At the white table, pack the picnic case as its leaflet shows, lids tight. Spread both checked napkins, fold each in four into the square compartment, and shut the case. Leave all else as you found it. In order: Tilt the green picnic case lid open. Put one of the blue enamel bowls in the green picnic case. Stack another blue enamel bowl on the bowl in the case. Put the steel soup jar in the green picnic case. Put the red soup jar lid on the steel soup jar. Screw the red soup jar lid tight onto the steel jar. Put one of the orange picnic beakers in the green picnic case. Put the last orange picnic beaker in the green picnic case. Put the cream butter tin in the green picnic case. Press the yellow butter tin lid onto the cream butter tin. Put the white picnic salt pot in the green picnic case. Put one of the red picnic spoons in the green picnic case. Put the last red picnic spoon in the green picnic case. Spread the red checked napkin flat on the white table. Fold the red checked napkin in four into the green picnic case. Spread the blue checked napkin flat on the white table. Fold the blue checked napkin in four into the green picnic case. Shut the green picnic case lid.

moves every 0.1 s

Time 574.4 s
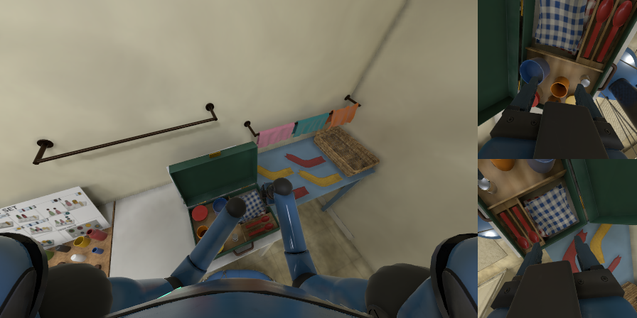C551 R529693343483595526492473596073e552658244 L490700323493597524542525413077e448658240 E500550

R483476507500514506520 L463493490500497501518
R483477507499514506500 L462495490499496501500
R482477507499514506500 L462497490499496501503
R481477507500515506500 L462499490500496501500
R479476507500514506500 L461501490500495500500
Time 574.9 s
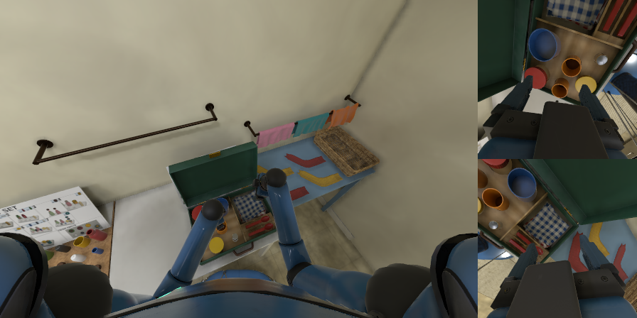C551 R520681347481594530519474595086e549657251 L470697319491597523547524415094e441658229 E500550

R477475506500514506500 L461502491500495500500
R476475506500514506500 L461502491500495501500
R475476506499514507500 L461502491499495501500
R475476507499514507500 L461502492499495501500
R474476508500514506500 L460502492500495501500
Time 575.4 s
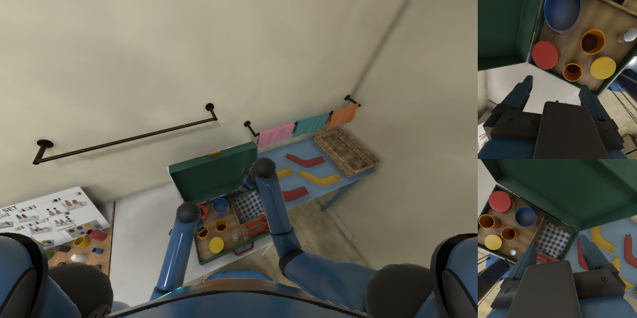C551 R506665352478591535550479584086e543654260 L446697315489597520556523420094e442656219 E500550

R473477509500515506500 L460502493500495501500
R473479509499515506500 L460503493499495501500
R473481510499514506500 L459503493499495500500
R472484512500514506500 L459503493499495500500
R473486515500514506500 L459504494499495501500
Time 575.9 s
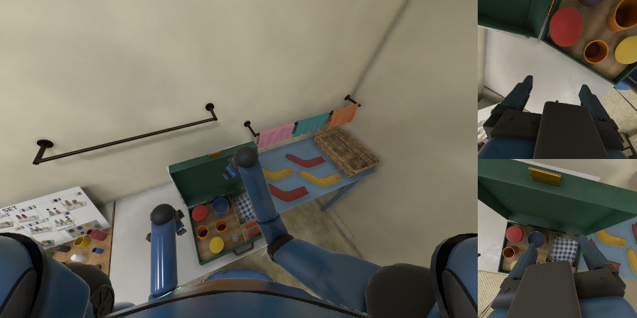C551 R491654359479589540574488566086e534649271 L424698312488598517563521426094e449656217 E500550

R472487518500514506500 L459504494500495501500
R471489521500514506500 L459503495500495501500
R471491524500513505500 L459504496499495501500
R471492526500513505500 L461504496499495501500
R475493523500511505500 L466504496499496500500
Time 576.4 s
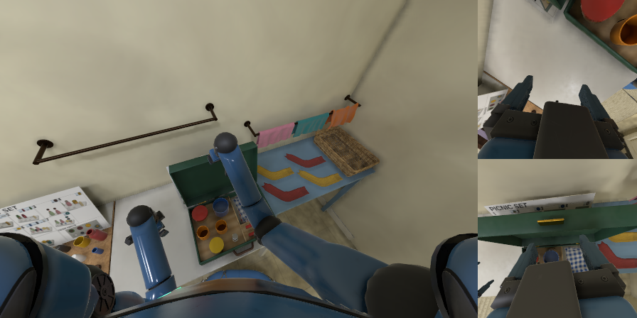C551 R475648373481587545589497545086e523640281 L403699310486598515570521432094e451657225 E500550

R481495518500508504500 L473503496500497500500
R488497511500505502500 L482502497500498501500
R493498505501503502500 L489502497500498501500
R497499501
L498501498500500500500
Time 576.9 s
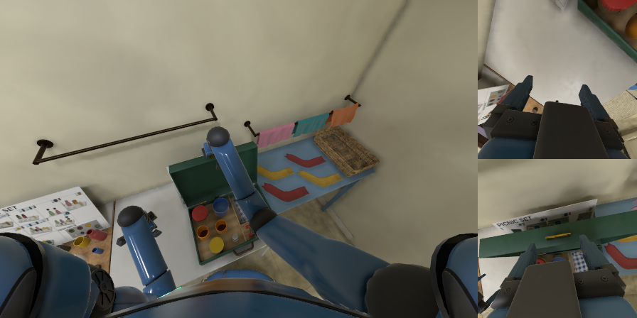C551 R470647378481587546593500538086e519635286 L396700309485598515572521434094e450658229 E500550

L499501498
hold
hold
hold
hold
L498502497
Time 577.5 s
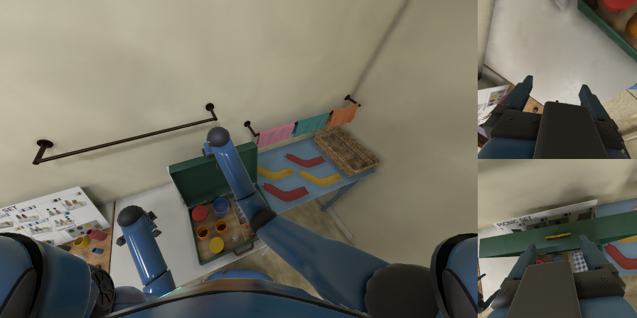C551 R470647378481587546593500538086e519635286 L396700309485598514572521434094e450658229 E500550

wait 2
R499500498 L499501498
hold
R499501499
R499503500
R498506501
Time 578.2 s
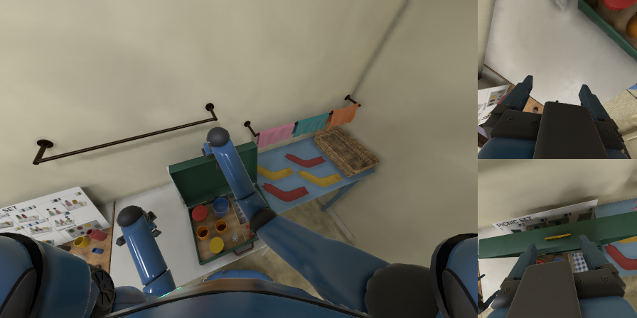C551 R470648379481587546593500538086e519635286 L396700309485598515572521434094e450658229 E500550

R497510503
R497513505
R497514505
R497512504
R497509503
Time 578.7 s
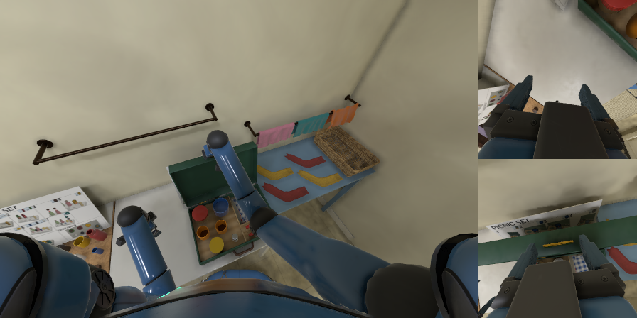C551 R468655382481587546593500538086e519635286 L396700309485598514572521434094e450658229 E500550

R498506502
R499504501
hold
hold
R499499498
hold
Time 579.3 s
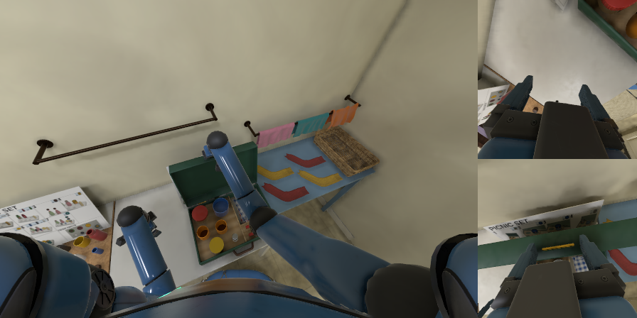C551 R468657384481587546593500538086e519635287 L396700309485598514572521434094e450658229 E500550

hold
R499497498501500500494
hold
hold
R500498498501500500494
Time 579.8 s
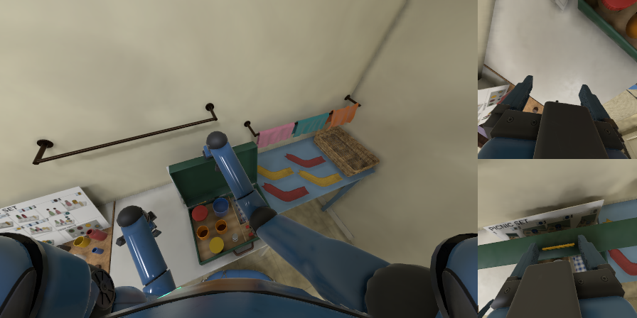C551 R468657383481587546593500538074e519635287 L396700309485598514572521434094e450658229 E500550

hold
R499498498500500500494
R499498499
R499498499501500500494
hold
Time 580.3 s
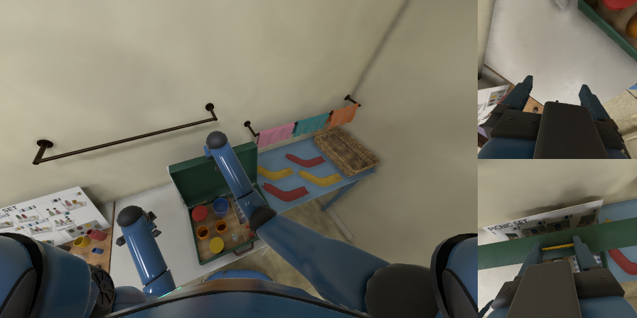C551 R468657384482587546593499537062e519635287 L396700309485598514572521434094e450658229 E500550

R499498498501499501494
hold
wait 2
R498498498500500500494
hold
hold
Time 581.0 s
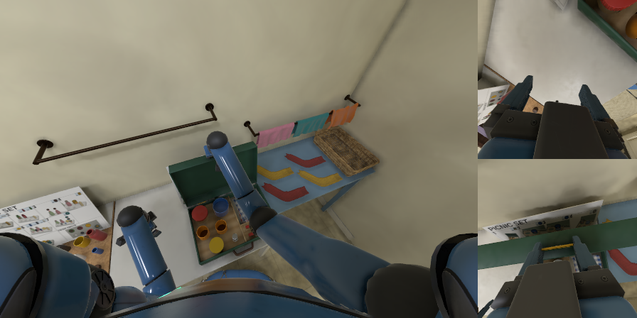C551 R468657384482587546593500537060e519635287 L395700309485598515572521434094e449658229 E500550

hold
R500498493
R502498489501500500500
R503497486501500500500
R504497484501500500500
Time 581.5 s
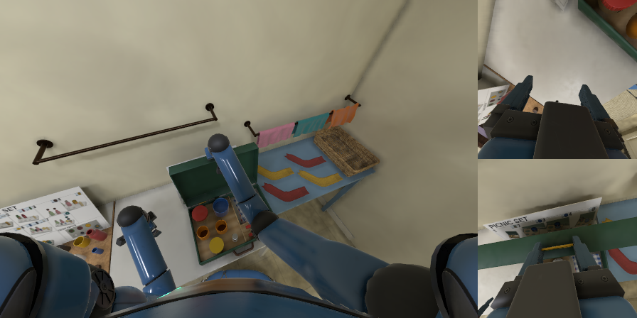C551 R470656380481586548593500537060e521637284 L396700309485598514572521434094e450658229 E500550

R504497484
R504498483501500500500
R505498481501500500500
R506498479501500500500
R507498477501500500500
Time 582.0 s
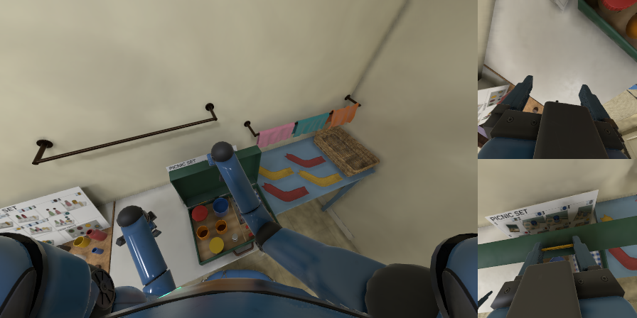C551 R473655372480584550593500537060e524643277 L396700309485598514572521434094e449658229 E500550

R507499476501500501500
R508500476502500501500
R508501475
R509502474501500500500
R509503473502500501500
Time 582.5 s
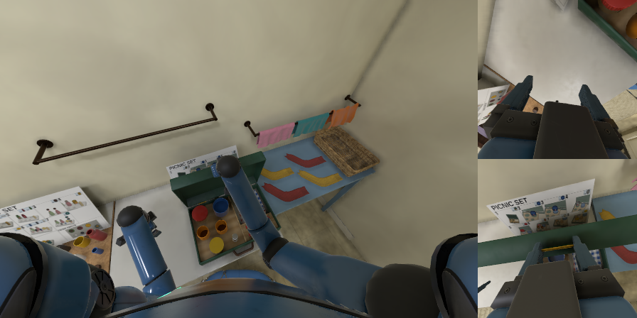C551 R478655359478582554593500538060e530649267 L396700309485598514572521434094e450658229 E500550

R509504472502500501500
R510505471502500501500
R510507470
R510508470501500500500
R510510470
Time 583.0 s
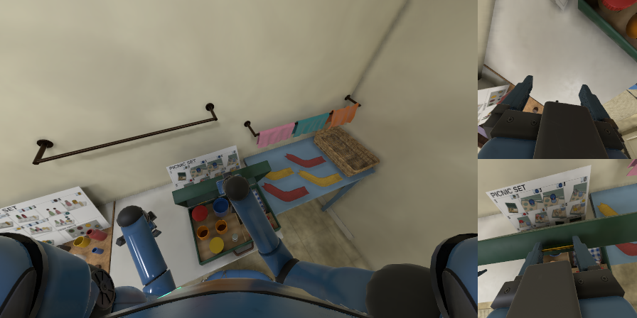C551 R484658344477579557593500537060e539655253 L396700309485598514572521434094e450658229 E500550

R510512469499500500500
R510514469498500499500
R510515470498500499500
R510517470498500499500
R510518471498500499500
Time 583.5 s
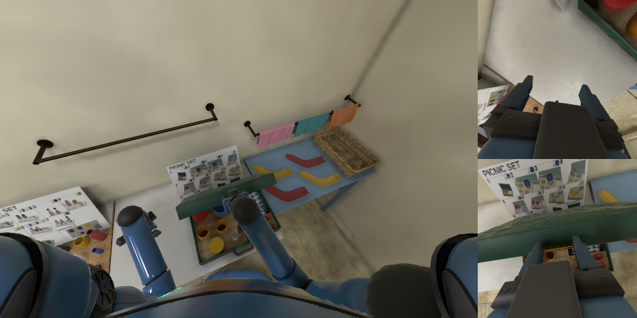C551 R491666328478580555593500538060e550658239 L396700309485598514572521434094e450658229 E500550

R510520472498500499500
R509521472498500499500
R509523473497500499500
R508523474497500499500
R508524475496500498500
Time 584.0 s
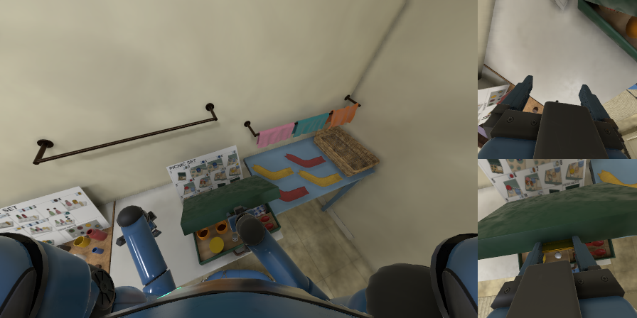C551 R496676316479582553593500538060e562657227 L396700310485598515572521434094e450658230 E500550

R507525477496500498500
R506526478496500498500
R506526479496500498500
R505527480496500498500
R505526482495500498500
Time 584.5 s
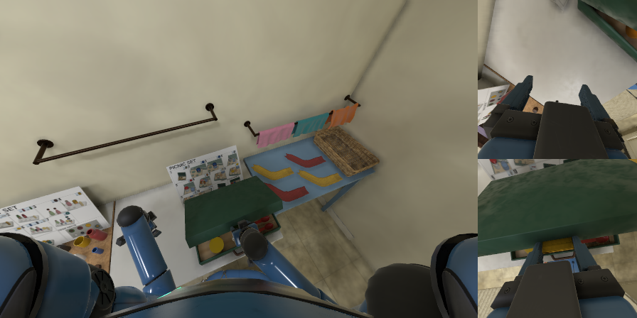C551 R500690305481587546593500538060e571655221 L396700310485598515572521434094e449658230 E500550

R504526483496500498500
R503526484496500498500
R503525486496500498500
R502524487496500499500
R502523488496500499500
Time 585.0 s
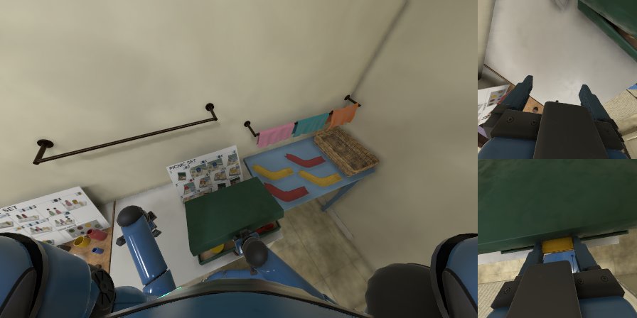C551 R503703298483590541593500538060e576653218 L396700310485598515572521434094e450658230 E500550

R501522489496500498500
R501521491497500498500
R500520492497500499500
R500518492497500499500
R500517493497500499500
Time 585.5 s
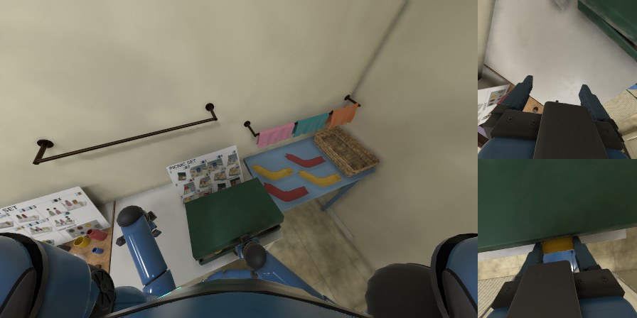C551 R504713295485592537593500538060e577653218 L396700310485598515572521434094e449658230 E500550

R500516494497500499500
R499514494497500499500
R499513495
R499510496498500499500
R498506497
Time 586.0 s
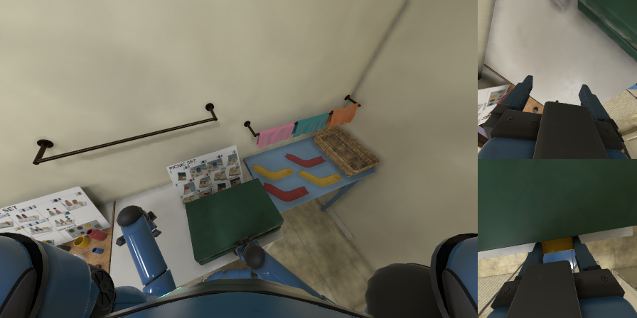C551 R505720293487593533593500538060e576653219 L396700310485598515572521434094e449658230 E500550

R498503497
hold
hold
R498501497
R498504497
R498506497499500499500
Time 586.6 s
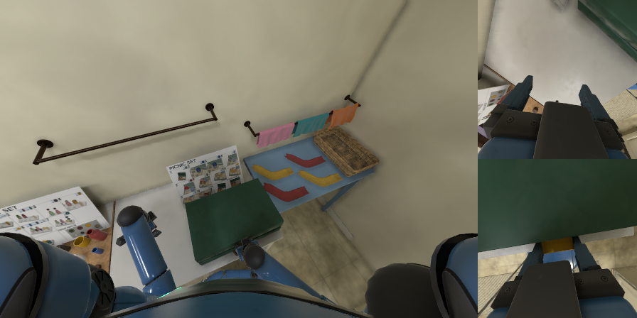C551 R505722293487594533593500538060e576653219 L396700310485598515572521434094e449658230 E500550

R498506497
R498506497
R498507497499500500500
R498507497498500499500
R498506497
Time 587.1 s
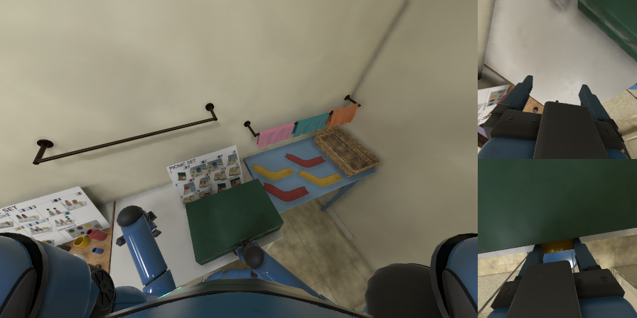C551 R505724292487594531593500538060e575654219 L396700310485598515572521434094e449658230 E500550

R498506497
R498506497
R498506497499500499500
R498506497
R498506497499500500500
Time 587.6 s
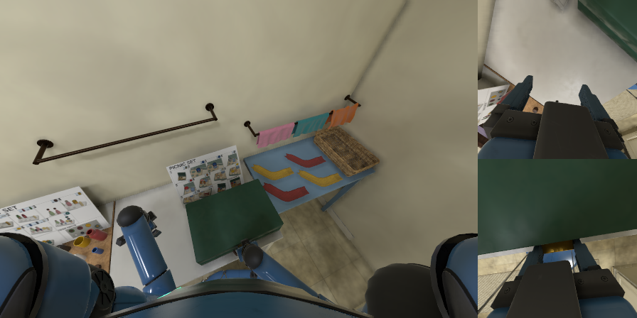C551 R505728292488595530593500538060e574654219 L396700309485598515572521434094e449658229 E500550

R498505497499500500500
R498504497499500499500
R498504497
R498504497
R498504497499500500500
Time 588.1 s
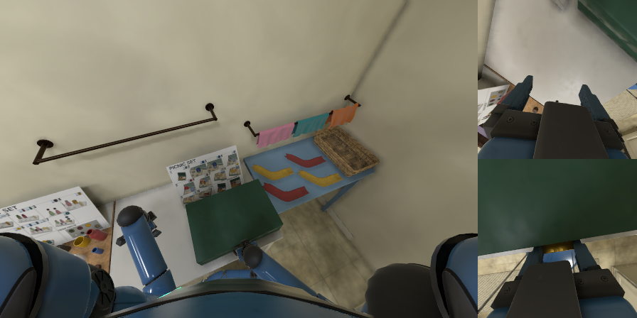C551 R505729292488595529593500538060e573654220 L395700310485598515572521434094e449658230 E500550

R498505497
R499500498500500500500 L500500499
hold
L500500499
hold
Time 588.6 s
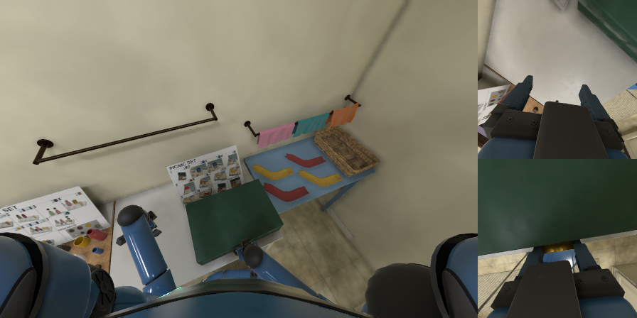C551 R506729292488595529593500538060e574654220 L396699310485598515572521434094e450658229 E500550

hold
hold
R499501498499500500500
R499502498 L499502498
R498503498
hold
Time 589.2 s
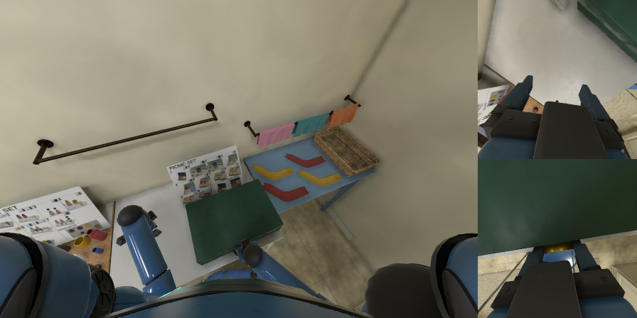C551 R506729292488595529593500538060e573654220 L396700310485598515572521434094e450658230 E500550

R499504498
R499505498
R499506498
hold
R499507498
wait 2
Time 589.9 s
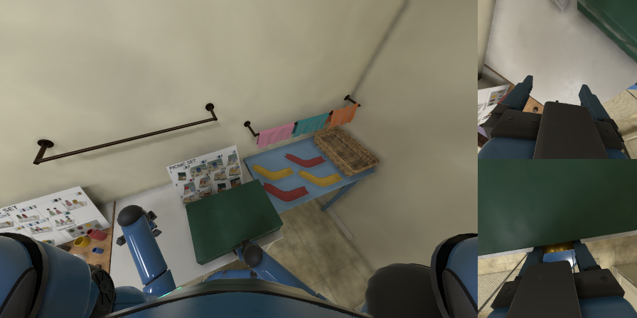C551 R505729292488595529593500538060e573654220 L396699310485598515572521434094e449658230 E500550

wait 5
R499505498500500499490
R499503498500500499526
R499502498
hold
hold
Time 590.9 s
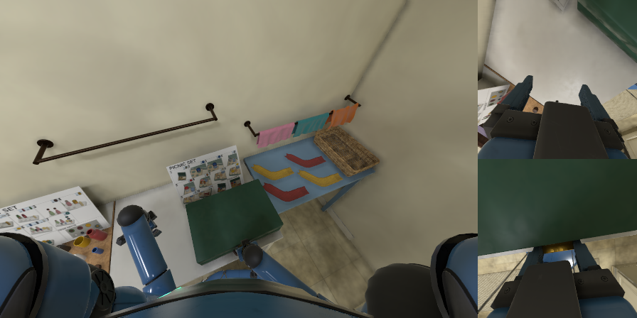C551 R505729292488595529593500538065e573654220 L396699310485598515572521434094e450658230 E500550

hold
hold
hold
R498501498
R497501497500500500500
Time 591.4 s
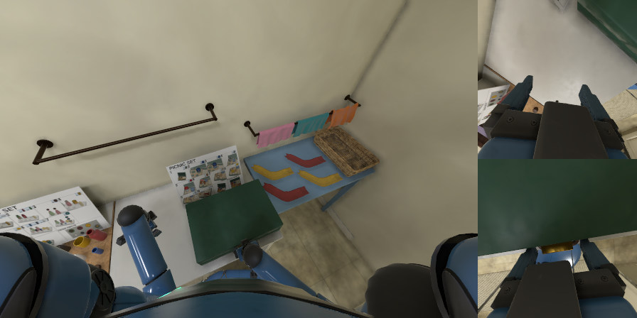C551 R506729292489595528593500538086e573654220 L396699310485598515572521434094e449658229 E500550

hold
R498501498
hold
R498499497500500500503
R499495495
R500491493500500500508
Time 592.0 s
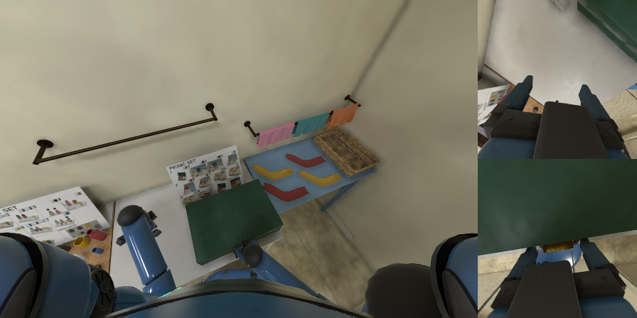C551 R505728292488595528593500538087e573654219 L396699310485598515572521434094e449658229 E500550

R501482490
R503473490
R506469494
R509468499
R513469502500502499500
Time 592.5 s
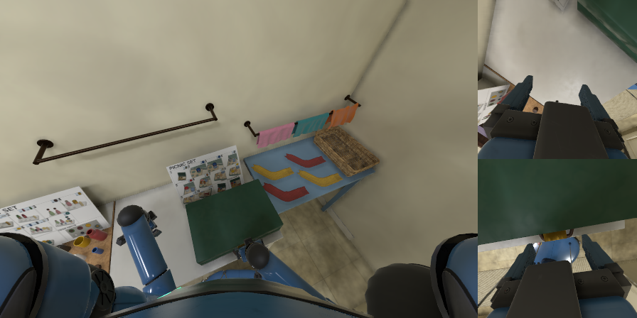C551 R509713290488595528593500538094e577652216 L396699310485598515572521434094e449658230 E500550

R516471504499504499500
R518473506498505499500
R519475509498506499500
R520477511498507499500
R520479512498507499500
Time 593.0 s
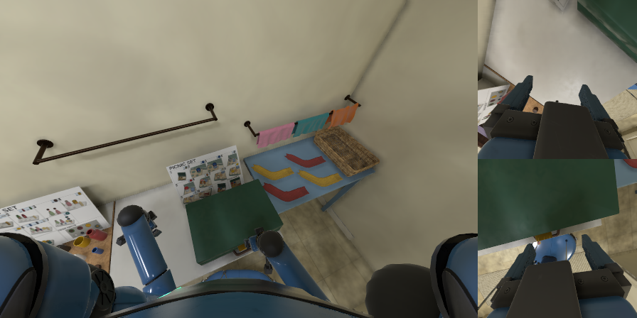C551 R520697296491596526596501528094e572652210 L396699310485598515572521434094e449658230 E500550

R518484511499506499500
R515490509499505499500
R510494505
R505497502500502499500
R502500500
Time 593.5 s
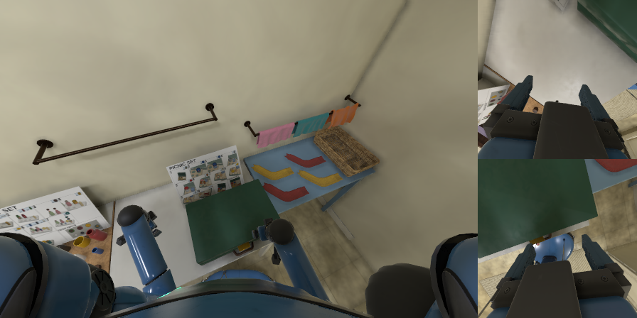C551 R527690301494597524598501522094e566653210 L396700310485598514572521434094e449658229 E500550

hold
hold
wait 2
R498503497
R497504496
hold
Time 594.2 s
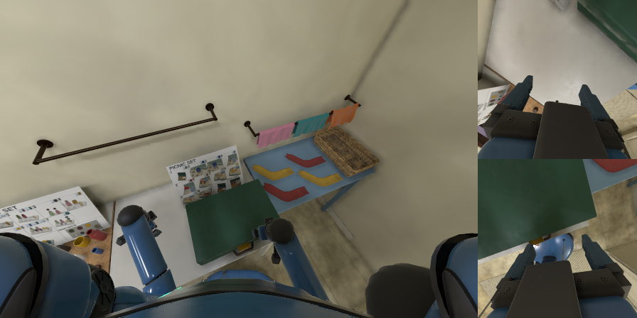C551 R528690301494597525598500521094e566653210 L396699310485598514572521434094e449658229 E500550

R497502497
hold
hold
hold
hold
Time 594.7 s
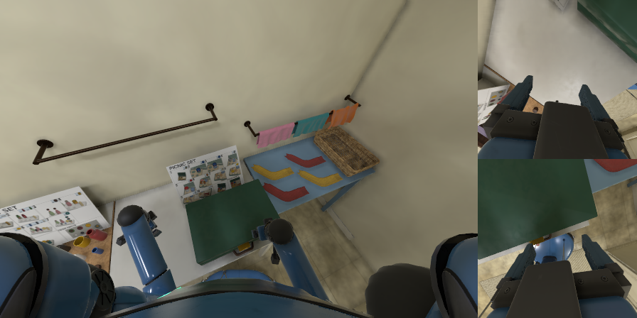C551 R527690301494597525598500521094e566653210 L396699310485598515572521434094e449658229 E500550

hold
hold
hold
hold
hold
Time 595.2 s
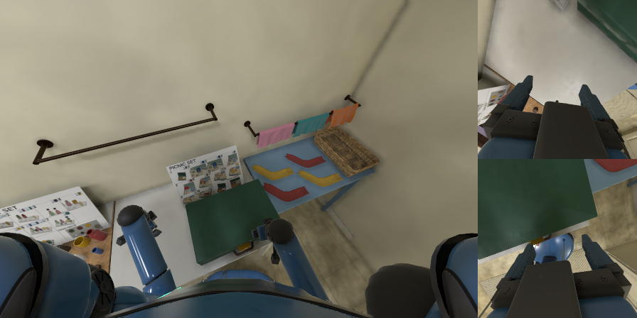C551 R527690301494597525598500521094e566653210 L396699310485598515572521434094e449658229 E500550

done
